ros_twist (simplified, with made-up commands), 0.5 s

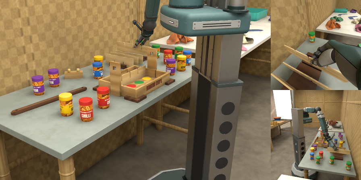R 95 -696 107, 52 -38 -77, -69 -72 -11, 0, tips 16 39 125, 22 51 122, 4 52 124. Base. Camera 543 1178 572, -21 -90 -37, -97 23 -1

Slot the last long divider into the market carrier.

twist: {linear: {x: 0.102, y: 0.163, z: 0.075}, angular: {x: 0.01, y: 0.00, z: 0.18}}
gripper: {position: 0.000}
thumb: {thumb_x: 0.000, thumb_y: 0.000, thumb_z: 0.000}
index: {index_x: 0.000, index_y: 0.000, index_z: 0.000}
middle: {middle_x: 0.000, middle_y: 0.000, middle_z: 0.000}
cmd_vel: {linear: {x: 0.000, y: 0.000}, angular: {z: 0.000}}
